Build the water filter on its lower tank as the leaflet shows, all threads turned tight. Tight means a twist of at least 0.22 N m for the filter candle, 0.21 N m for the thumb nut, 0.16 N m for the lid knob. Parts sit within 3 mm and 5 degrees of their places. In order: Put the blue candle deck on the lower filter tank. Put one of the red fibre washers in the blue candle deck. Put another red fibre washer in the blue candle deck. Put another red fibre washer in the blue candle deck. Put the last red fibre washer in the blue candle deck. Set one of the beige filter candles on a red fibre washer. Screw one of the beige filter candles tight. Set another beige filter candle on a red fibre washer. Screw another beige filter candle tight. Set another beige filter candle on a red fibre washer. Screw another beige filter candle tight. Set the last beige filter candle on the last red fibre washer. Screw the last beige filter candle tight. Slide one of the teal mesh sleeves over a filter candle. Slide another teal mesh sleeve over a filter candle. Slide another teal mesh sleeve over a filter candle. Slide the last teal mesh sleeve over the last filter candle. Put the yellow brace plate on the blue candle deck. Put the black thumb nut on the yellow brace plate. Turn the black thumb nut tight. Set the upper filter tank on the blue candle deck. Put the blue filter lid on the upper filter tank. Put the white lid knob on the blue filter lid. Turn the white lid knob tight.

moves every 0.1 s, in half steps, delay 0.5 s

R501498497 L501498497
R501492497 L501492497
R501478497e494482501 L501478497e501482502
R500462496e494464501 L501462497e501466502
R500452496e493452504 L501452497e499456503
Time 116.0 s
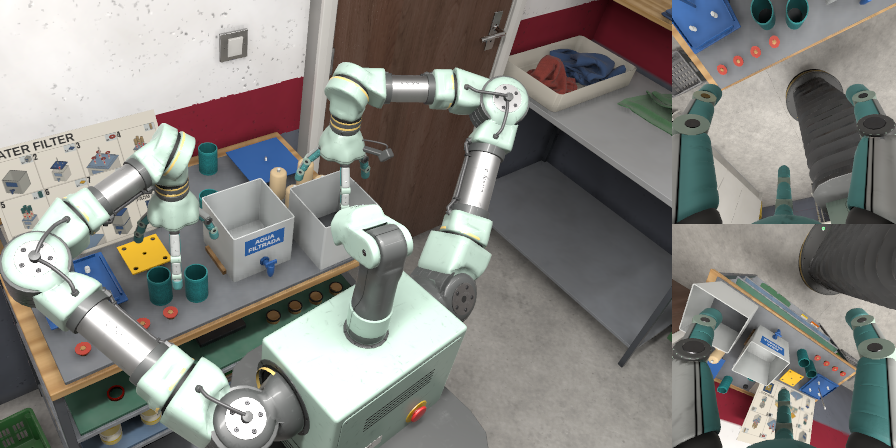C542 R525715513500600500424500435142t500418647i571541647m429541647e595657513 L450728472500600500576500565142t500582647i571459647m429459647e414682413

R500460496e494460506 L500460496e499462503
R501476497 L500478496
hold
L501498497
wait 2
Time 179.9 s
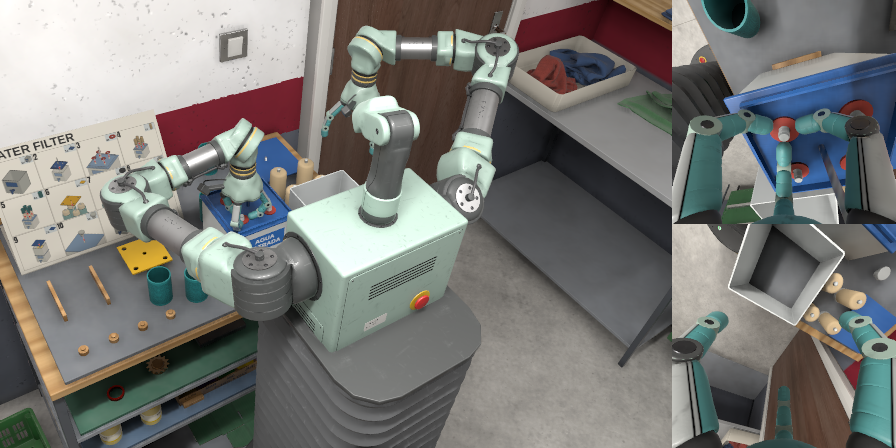C542 R539735590500600500442500582134t500425646i565537647m435537647e608668576 L474771542500600500424500565028t500523632i519489632m481489632e424719493

R466596444 L451408469
R477590462 L428416455
R488576477 L416426446
R495546489 L408434441
L407436440e455456415
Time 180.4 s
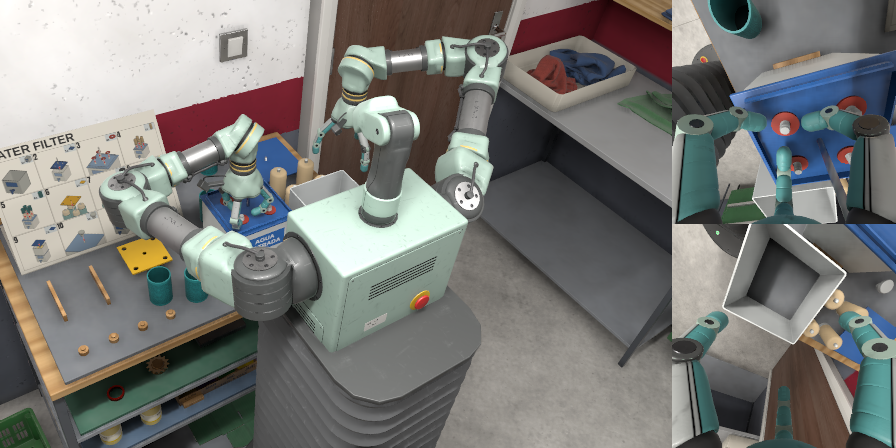C542 R533745582500600500442500582134t500425646i565537647m435537647e602671579 L474766541500600500424500565043t500530632i525485632m474485632e423716493

L407436440e461456414
L408436441e467458415
L406434442e472458416
L407434444e478452415
L409438443e484458421
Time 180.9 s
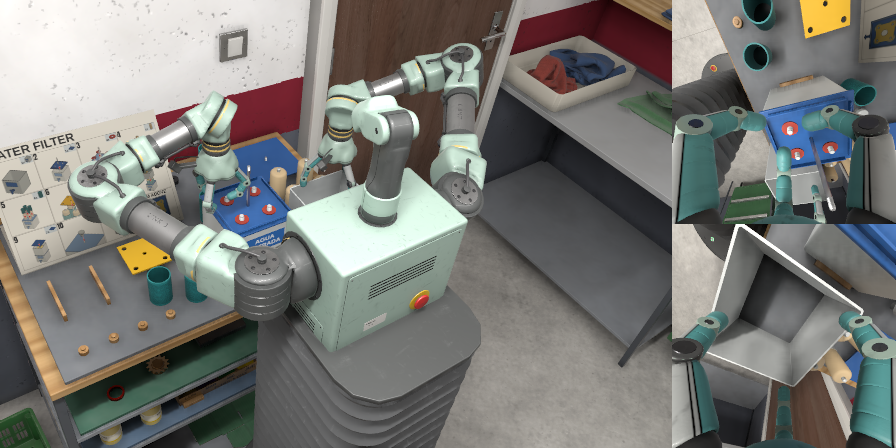C542 R528763574500600500443500582134t500425646i565537647m435537647e593680583 L461750534500600500424500565043t500530632i526485632m474485632e413703480

L413440445e490458426
L426446451
L441456461
L464474475
hold
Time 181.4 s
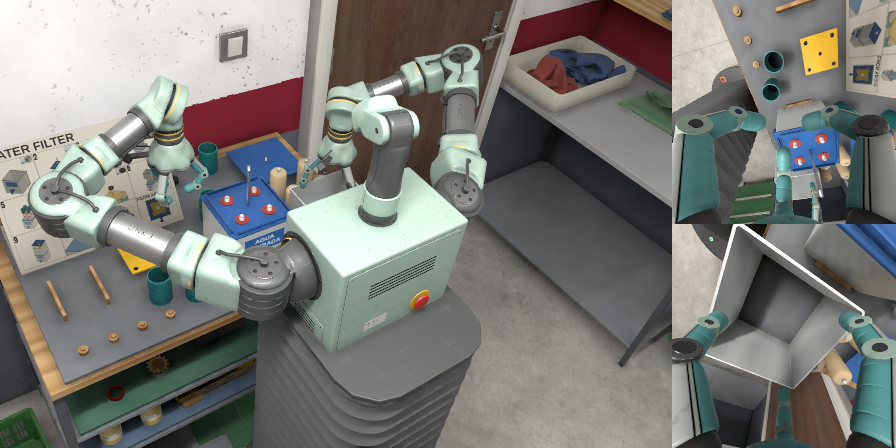C542 R528764574500600500443500582134t500425646i565537647m435537647e593680583 L439735521501600500424500565043t500530632i526485632m474485632e405693459

L498496497
hold
hold
hold
hold
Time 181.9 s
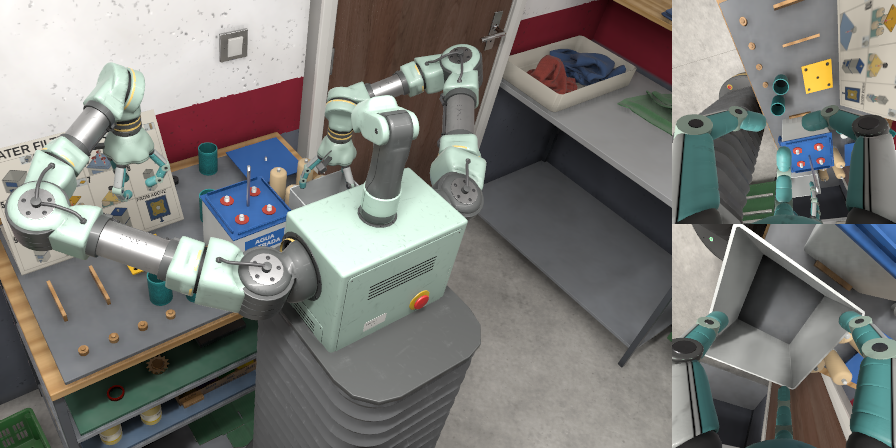C542 R528764574500600500443500582134t500425646i565537647m435537647e593680583 L421723510501600500424500565043t500530632i526485632m474485632e404686445

L504498500
hold
L504498500
hold
L503496498
hold
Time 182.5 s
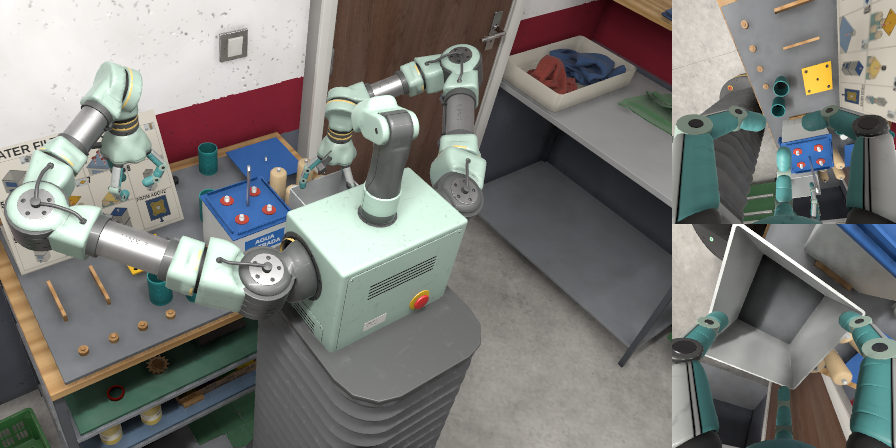C542 R528764574500600500443500582134t500425646i565537647m435537647e593680583 L421723509500600500424500565043t500530632i526485632m474485632e404685444

hold
R503522498
R505548497
R505574497
R503582498
R502588499
R503584498
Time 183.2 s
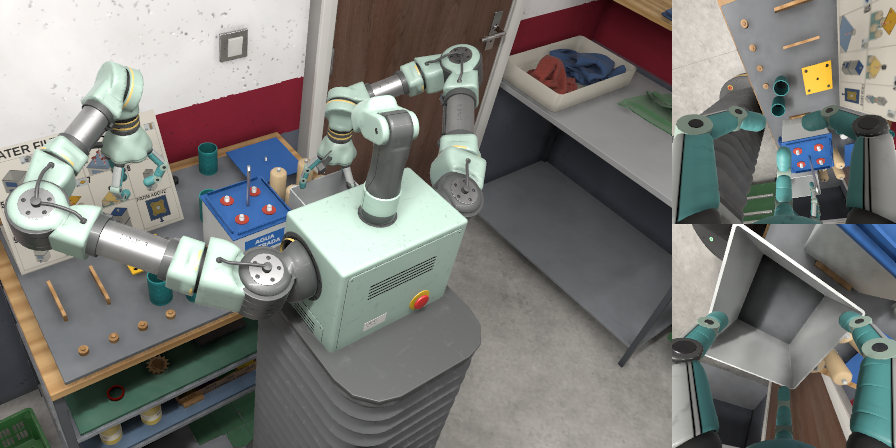C542 R528764574500600500443500582134t500425646i565537647m435537647e593680583 L421723510500600500424500565043t500530632i526485632m474485632e404685445

R505568492
R509546488
R511522484
R513506483
R513498483
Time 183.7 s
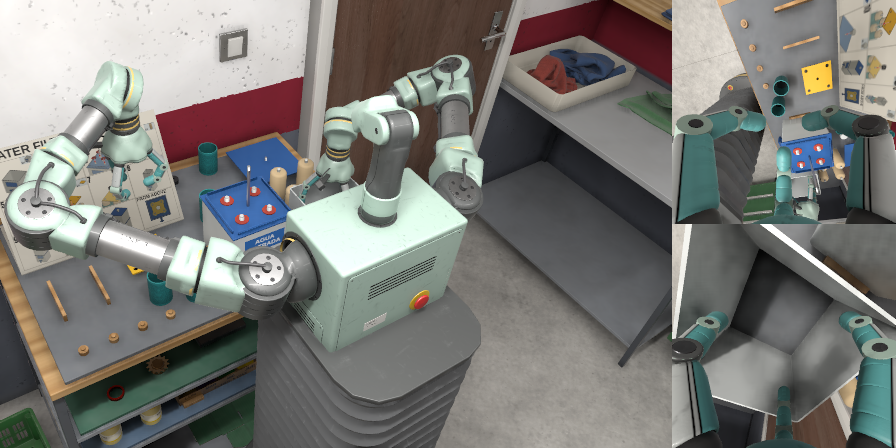C542 R528779574500600500443500582134t500425646i565537647m435537647e590689586 L421723510500600500424500565043t500530632i526485632m474485632e404685445

R511498484
R511498484
R511498487
R510498489
Rt500498500
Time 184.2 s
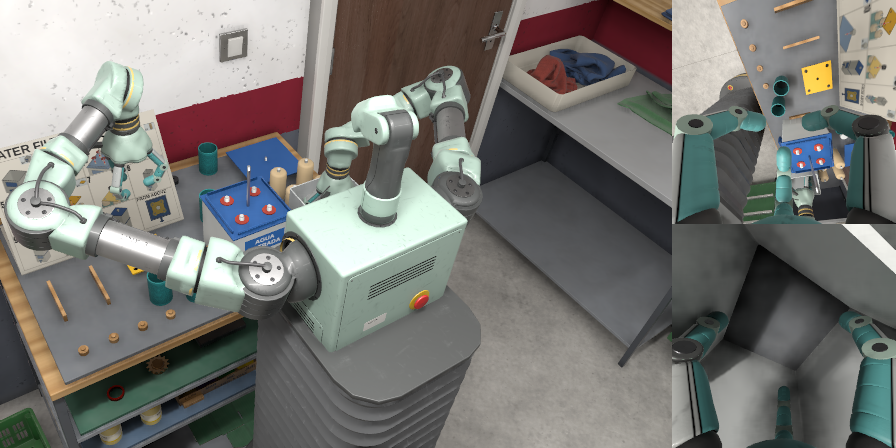C542 R530790571500600500443500582134t500425646i565537647m435537647e589696587 L421723510500600500424500565043t500530632i526485632m474485632e404685445

hold
hold
Rt500498499
R501498497
Rt500498499
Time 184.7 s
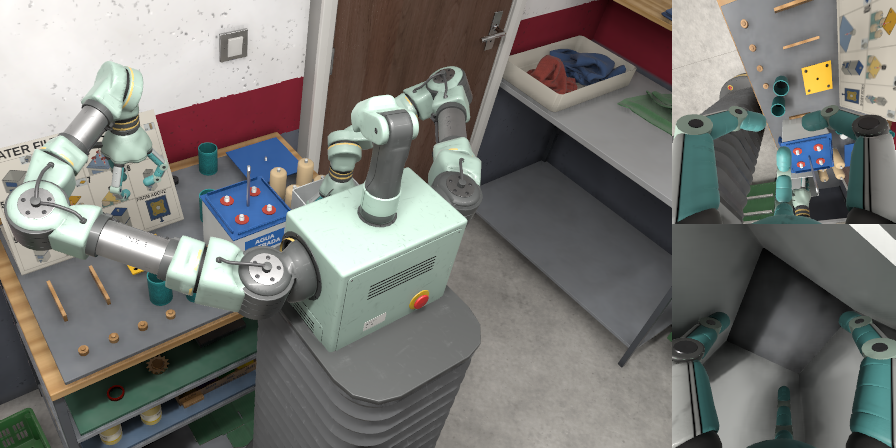C542 R531790569500600500443500582133t500426647i565537647m435537647e591696587 L421723510500600500424500565043t500530632i526485632m474485632e404685445

hold
hold
R495494508t500504500i497498500m503498500
R491490515t500513501i490494500m510494500
R491476515
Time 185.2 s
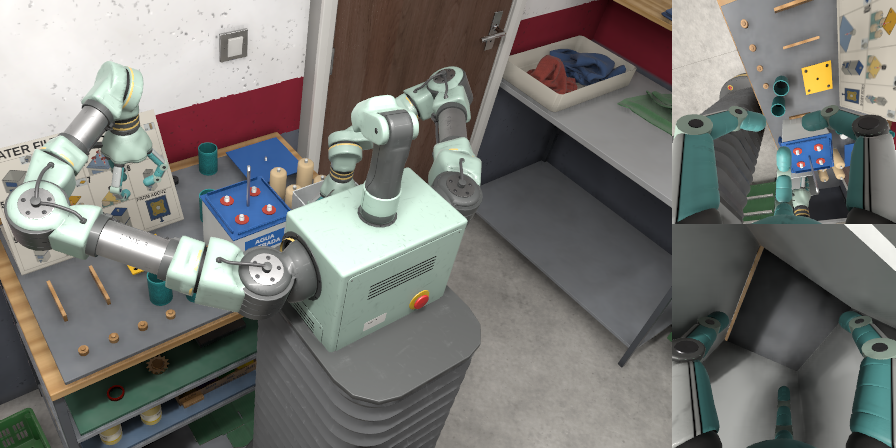C542 R532790569500600500443500582133t500425647i565537647m435537647e591696587 L421723510500600500424500565043t500530632i526485632m474485632e404685445

R495462508t500509500i490495500m510495500
R498450501t500505500i490495500m510495500
R502446499t500503500i490494500m510494500
R502446499t500505500i490494500m510494500
R502448499t500507500i490494500m510494500
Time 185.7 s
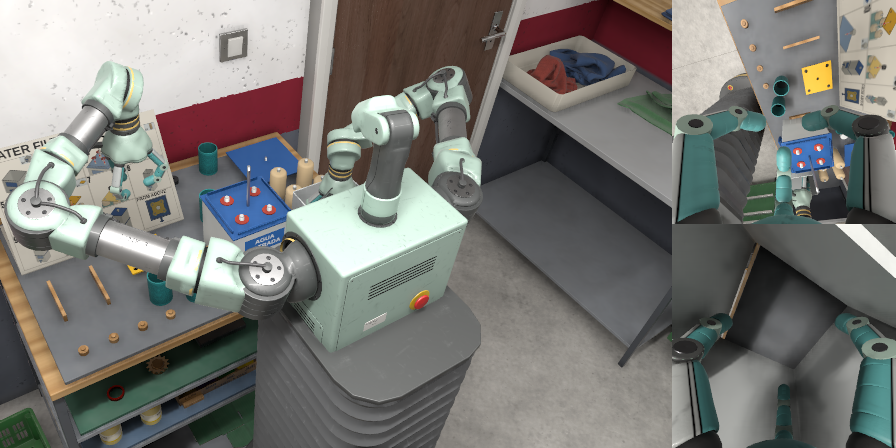C542 R531789570500600500443500582126t500429647i561535647m439535647e590696587 L421723510500600500424500565043t500530632i526485632m474485632e404685445

R502448499t500509500i490494500m510494500
R502448499t500509500i490494500m510494500
R501446497t500508500i495497500m505497500
R499448498500502500500t500509500i495497500m505497500
R491452505500508500500t500512500i496498500m504498500
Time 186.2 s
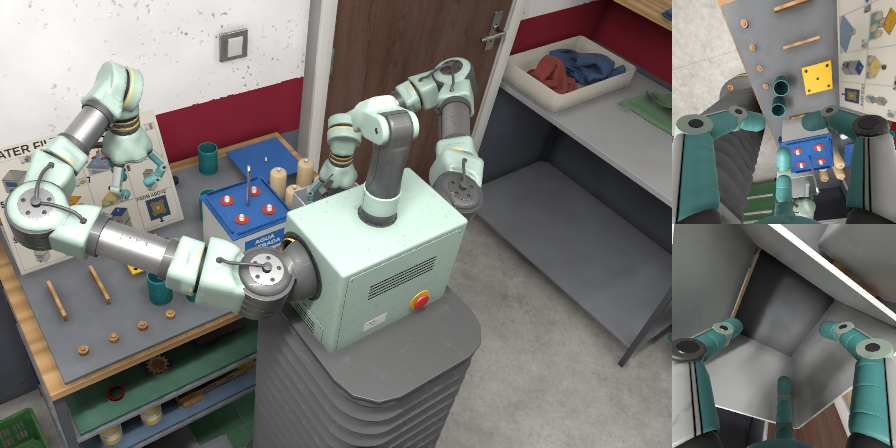C542 R530779571500600500443500582095t500440647i546527647m454527647e592690586 L421723510500600500424500565043t500530632i526485632m474485632e404685445

R479458515500520500500t500503499i495497499m505497499
R456470532500538500500t500513497i481489494m519489494e461484501
R435482544500558500500t500503499i497498499m503498499
R414492559500576500500t500515497i487492495m513492495
R404498566500588500500t500499502i509505503m491505503
